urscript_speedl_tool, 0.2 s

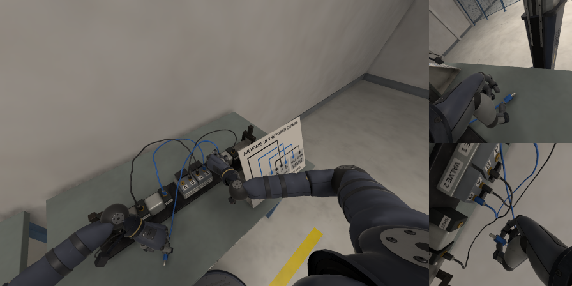R 20 545 469, 20 18 96, -98 2 20, 2, tips 19 34 106, 19 58 107, 6 45 63, -10 43 56, -22 42 51. L -201 685 121, -2 99 -14, -99 0 13, 16, tips 17 -25 106, 17 -69 108, 6 -44 74, -10 -40 66, -21 -39 60. Base. Camera 745, 0 71 70, 100 0 0

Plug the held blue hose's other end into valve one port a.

speedl(in_tool([0.002, -0.001, 0.002, 0.00, 0.00, 0.00]), a=5) # right
rq_move(255) # right
set_thumb([0.000, 0.000, 0.000]) # right
set_index([0.000, 0.000, 0.000]) # right
set_middle([0.000, 0.000, 0.000]) # right
set_ring([0.000, 0.000, 0.000]) # right
set_little([0.000, 0.000, 0.000]) # right
speedl(in_tool([0.000, 0.000, 0.000, 0.00, 0.00, 0.00]), a=5) # left
rq_move(212) # left
set_thumb([0.000, 0.000, 0.000]) # left
set_index([0.000, 0.000, 0.000]) # left
set_middle([0.000, 0.000, 0.000]) # left
set_ring([0.000, 0.000, 0.000]) # left
set_little([0.000, 0.000, 0.000]) # left
set_base([0.000, 0.000, 0.00])
